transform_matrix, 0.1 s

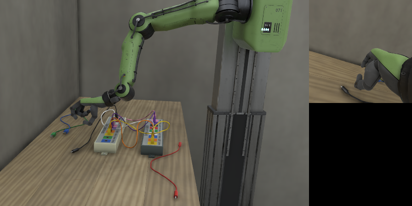R 93 -734 120, 10 -44 -89, -34 -86 39, 14, tips 17 26 106, 17 68 108, 7 43 74, -10 40 66. Base. Camera 1293 -583 543, -96 12 -27, 11 99 4
matrix: 0.936 -0.337 0.104 0.093 -0.260 -0.859 -0.441 -0.734 0.238 0.385 -0.892 0.120; gripper: 0.014; thumb: 0.017 0.026 0.106; index: 0.017 0.068 0.108; middle: 0.007 0.043 0.074; ring: -0.010 0.040 0.066
base: 0.000 0.000 0.000

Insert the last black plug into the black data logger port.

matrix: 0.931 -0.330 0.156 0.097 -0.254 -0.893 -0.371 -0.738 0.261 0.306 -0.916 0.104; gripper: 0.015; thumb: 0.018 0.026 0.106
base: 0.000 0.000 0.001
